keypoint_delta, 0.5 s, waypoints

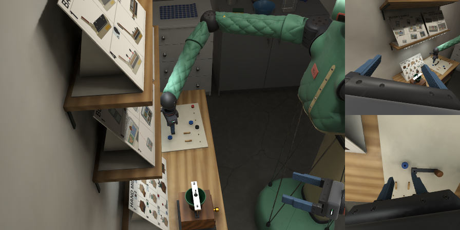R -80 1381 1245, 0 100 2, -36 -1 93, 47. L 285 811 496, -87 16 47, 49 35 80, 110. Base. Camera 1495, -4 72 70, 100 5 0

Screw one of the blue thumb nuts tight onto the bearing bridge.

R490561512509499501489501491 L500501499500499501500499501 B500500500
